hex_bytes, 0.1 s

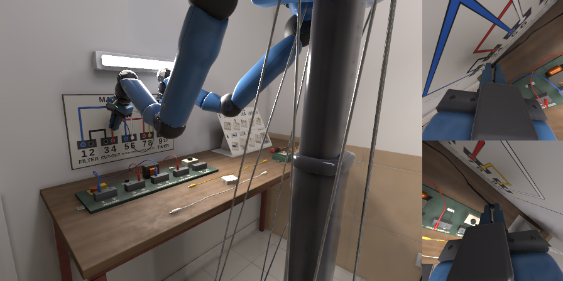R -225 150 1129, -11 92 39, -5 -39 92, 9. L -419 160 979, -43 86 27, 85 48 -19, 9. Base. Camera 384, 0 22 98, 100 -1 0

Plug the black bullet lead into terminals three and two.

80B83278D800800800FFF8137CA795800800800FF6800800800
